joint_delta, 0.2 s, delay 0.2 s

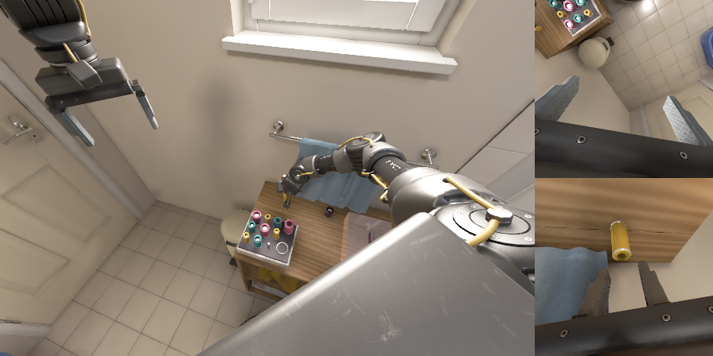R joints 61 39 -108 71 -31 -35 141, 596 -403 90, 45 -22 -87, 44 90 0, 37. L joints 131 0 -118 73 -78 47 158, 557 64 625, 0 0 -100, 0 100 0, 110. Torso joints 874. Base. Camera 119 -37 867, 58 -31 -76, -47 -88 0

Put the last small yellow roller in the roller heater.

R490489499478513506493503 L500499499499500501499500 B500500500
